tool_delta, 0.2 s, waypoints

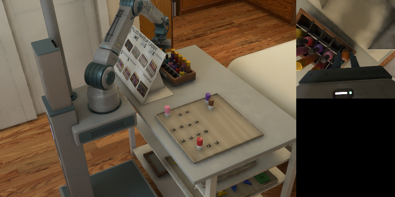R 15 1078 1882, -6 99 -16, -95 -1 32, 25. Camera 1161, -3 59 81, 100 5 0

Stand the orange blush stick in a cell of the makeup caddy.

R499500506500500500475
